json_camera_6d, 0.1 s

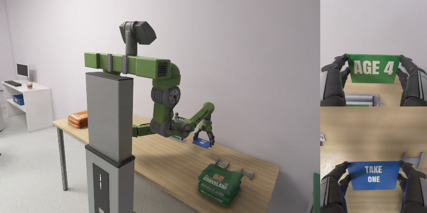R 316 255 1391, -6 96 28, 79 22 -57, 113, tips 19 -65 148, 18 65 148, -18 65 149, -18 -65 148. L 194 121 1566, 61 -10 79, 79 22 -58, 113, tips 19 65 148, 18 -65 148, -18 -65 148, -18 64 148. Base. Camera 733, 6 -96 -29
{"right": {"position": [0.316, 0.255, 1.391], "rotation": [0.612, -0.185, 0.769, 0.788, 0.219, -0.575], "gripper": 0.113, "thumb": [0.019, -0.065, 0.148], "index": [0.018, 0.065, 0.148], "middle": [-0.018, 0.065, 0.149], "ring": [-0.018, -0.065, 0.148]}, "left": {"position": [0.194, 0.121, 1.566], "rotation": [0.116, -0.971, -0.210, 0.787, 0.218, -0.577], "gripper": 0.113, "thumb": [0.019, 0.065, 0.148], "index": [0.018, -0.065, 0.148], "middle": [-0.018, -0.065, 0.148], "ring": [-0.018, 0.064, 0.148]}, "base": [0.000, 0.000, 0.000]}

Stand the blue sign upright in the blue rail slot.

{"right": {"position": [0.317, 0.255, 1.392], "rotation": [0.612, -0.184, 0.769, 0.788, 0.222, -0.574], "gripper": 0.098, "thumb": [0.019, -0.037, 0.150], "index": [0.018, 0.020, 0.149], "middle": [-0.018, 0.021, 0.149], "ring": [-0.018, -0.021, 0.149]}, "left": {"position": [0.195, 0.121, 1.567], "rotation": [0.118, -0.970, -0.210, 0.788, 0.220, -0.575], "gripper": 0.098, "thumb": [0.019, 0.037, 0.150], "index": [0.018, -0.022, 0.149], "middle": [-0.018, -0.021, 0.149], "ring": [-0.018, 0.022, 0.149]}, "base": [0.000, 0.035, 0.000]}
